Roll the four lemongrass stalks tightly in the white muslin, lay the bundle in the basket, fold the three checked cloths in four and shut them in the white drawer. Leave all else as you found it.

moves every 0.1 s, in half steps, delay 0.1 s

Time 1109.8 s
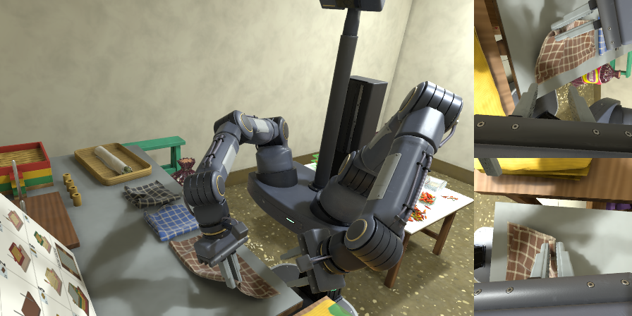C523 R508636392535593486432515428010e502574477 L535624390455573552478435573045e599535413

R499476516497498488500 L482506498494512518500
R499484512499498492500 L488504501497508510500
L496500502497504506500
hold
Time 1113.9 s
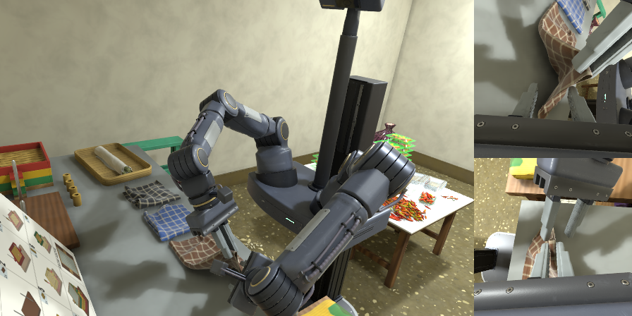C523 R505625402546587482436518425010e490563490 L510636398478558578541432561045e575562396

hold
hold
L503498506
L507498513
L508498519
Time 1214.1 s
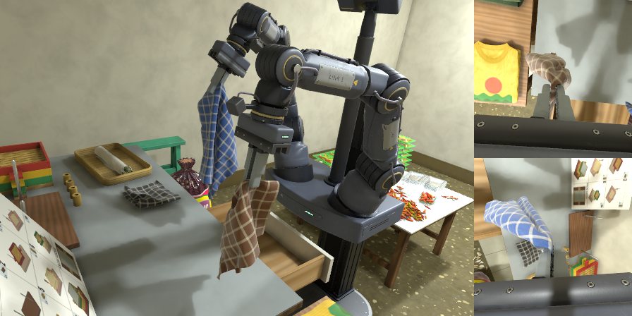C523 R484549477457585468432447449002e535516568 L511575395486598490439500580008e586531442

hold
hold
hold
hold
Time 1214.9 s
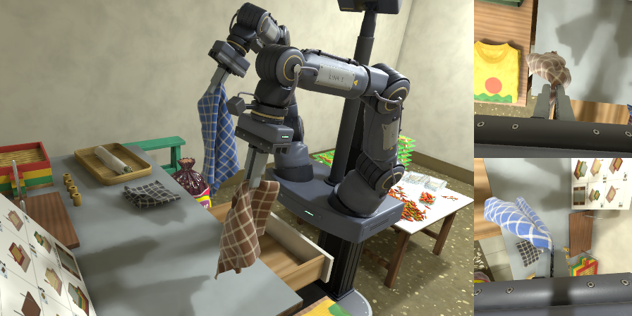C523 R484549477457585468432447449002e535516568 L511575395486598490439500580008e586531442

hold
hold
hold
hold
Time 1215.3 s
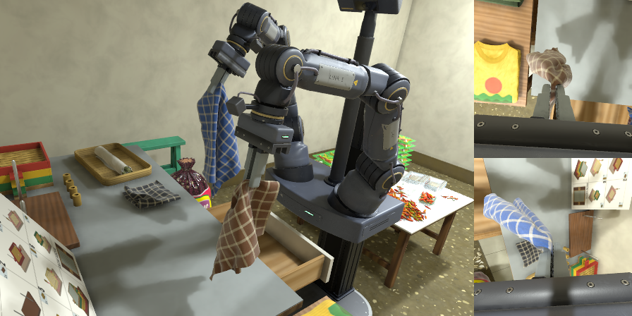C523 R484549477457585468432447449002e535516568 L511575395486598490439500580008e586531442

hold
hold
hold
hold
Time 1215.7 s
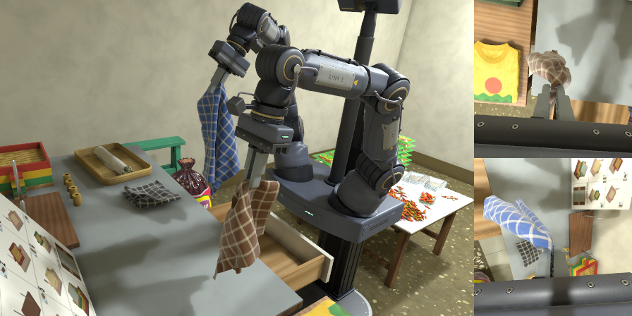C523 R484549477457585468432447449002e535516568 L511575395486598490439500580008e586531442

hold
hold
hold
hold
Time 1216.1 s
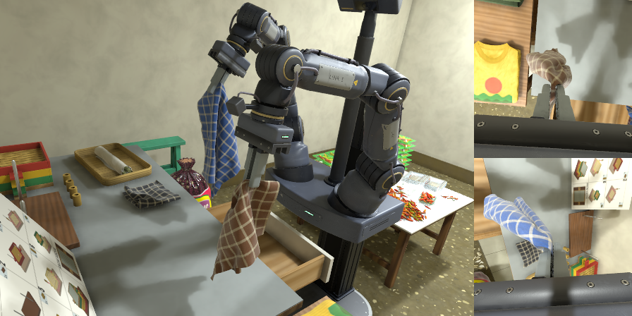C523 R484549477457585468432447449002e535516568 L511575395486598490439500580008e586531442

hold
hold
hold
hold
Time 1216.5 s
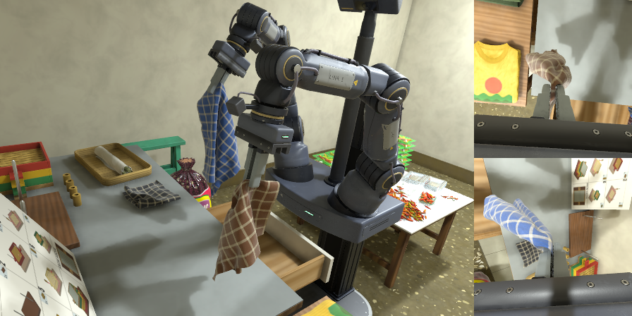C523 R484549477457585468432447449002e535516568 L511575395486598490439500580008e586531442

hold
hold
hold
hold
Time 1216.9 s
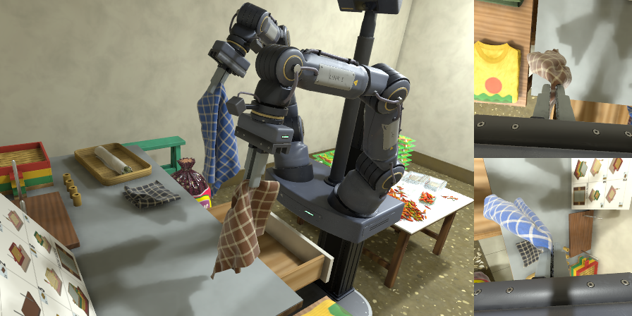C523 R484549477457585468432447449002e535516568 L511575395486598490439500580008e586531442

hold
hold
hold
hold
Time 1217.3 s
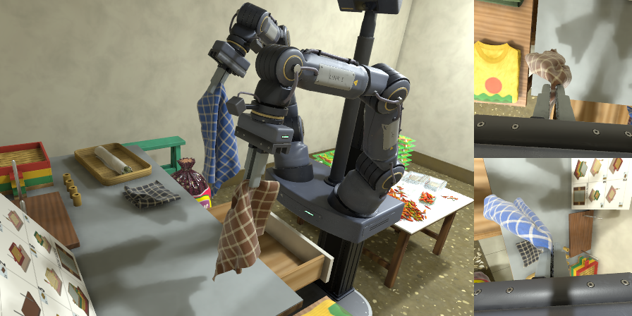C523 R484549477457585468432447449002e535516568 L511575395486598490439500580008e586531442

hold
hold
hold
hold
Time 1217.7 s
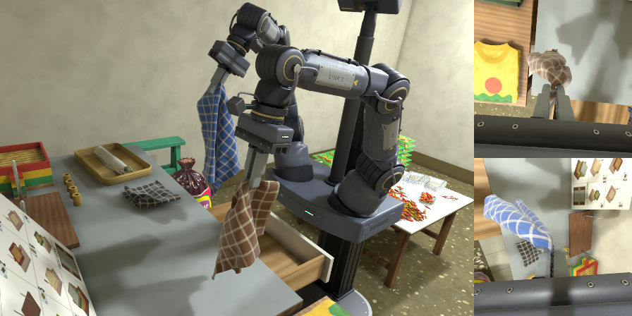C523 R484549477457585468432447449002e535516568 L511575395486598490439500580008e586531442

hold
L492508495
L483520490498500502500
L471536485498500504500
L469544483496500504500
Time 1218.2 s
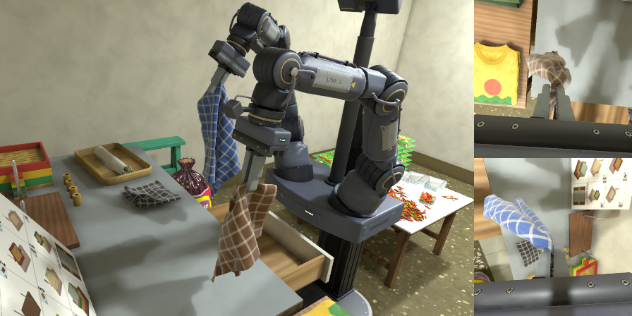C523 R484549477457585468432447449002e535516568 L510578394486598489440500580008e584532441

L475552488498500502500
L486556497502500498500
L499560508505500494500
L509564513505500492500
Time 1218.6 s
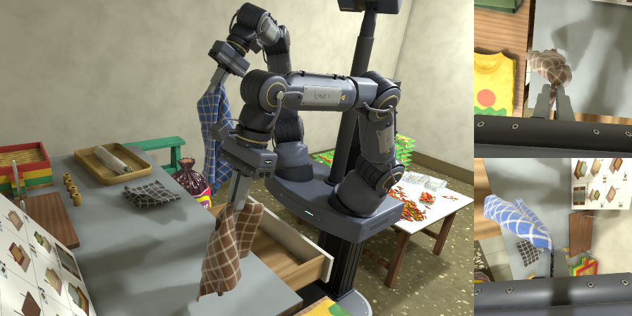C523 R484549477457585468432447449002e535516568 L504588391485598489439500580008e580536439

L518562518507500491500
L524558520509500489500
L526554522511500487500
L528550523509500487500
